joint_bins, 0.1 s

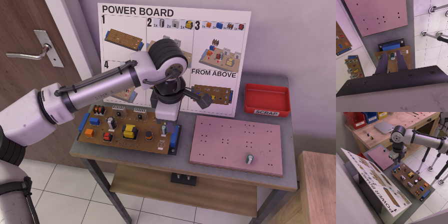R joints -68 99 82 105 -101 -96 33, 708 119 89, 0 0 -100, -95 -31 0, 24. Torso joints 612. Camera 376 -95 675, 49 33 -80, 49 -87 -6

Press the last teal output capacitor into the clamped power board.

137 130 128 129 126 129 118 62 128
